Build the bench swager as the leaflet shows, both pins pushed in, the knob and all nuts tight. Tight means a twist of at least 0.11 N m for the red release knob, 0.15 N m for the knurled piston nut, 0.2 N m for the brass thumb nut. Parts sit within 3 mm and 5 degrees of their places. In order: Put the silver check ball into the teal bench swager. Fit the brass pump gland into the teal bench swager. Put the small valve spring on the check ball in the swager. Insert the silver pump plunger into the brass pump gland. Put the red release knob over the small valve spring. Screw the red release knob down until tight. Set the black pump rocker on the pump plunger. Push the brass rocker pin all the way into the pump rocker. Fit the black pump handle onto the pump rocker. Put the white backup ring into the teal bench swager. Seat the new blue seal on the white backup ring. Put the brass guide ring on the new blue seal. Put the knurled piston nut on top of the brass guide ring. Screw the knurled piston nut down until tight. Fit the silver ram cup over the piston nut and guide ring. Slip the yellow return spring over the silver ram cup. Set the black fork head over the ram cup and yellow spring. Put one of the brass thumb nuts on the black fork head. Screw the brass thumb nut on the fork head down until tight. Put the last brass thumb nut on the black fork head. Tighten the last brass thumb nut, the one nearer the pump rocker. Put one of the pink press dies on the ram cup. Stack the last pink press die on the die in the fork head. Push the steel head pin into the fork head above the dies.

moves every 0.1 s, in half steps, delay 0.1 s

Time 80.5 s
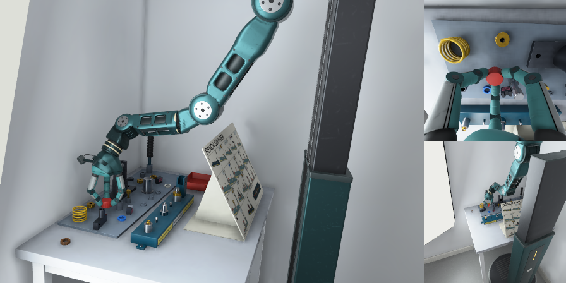C515 R425629533500600500570500571028t500477652i519511652m482511652e499550531

hold
R501490498500492500500
R505478495502482501500
R510478491503466503500
R515486486505452505500
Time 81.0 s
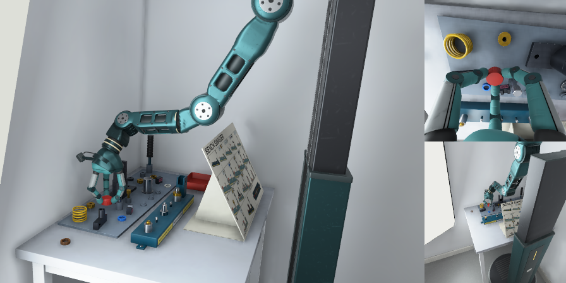C515 R426627532499600501564500577028t500477652i519511652m482511652e499550531

R517492484505440505500
R518494479507432504500
R520496479508428506500
R522498479508426506500
R522500479510426506500
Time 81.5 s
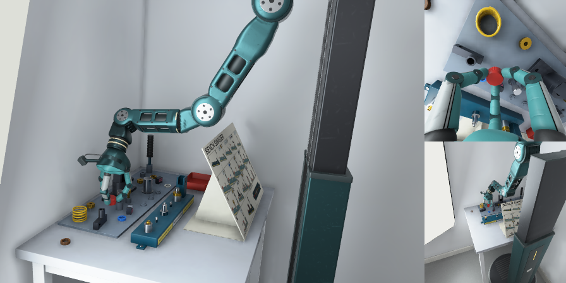C515 R431625528491600504512497599028t500477652i519511652m482511652e500551529

R520500479510426506500
R520500479511428504500
R520500479511428504500
R520502479512428506500
R522502479510426506500
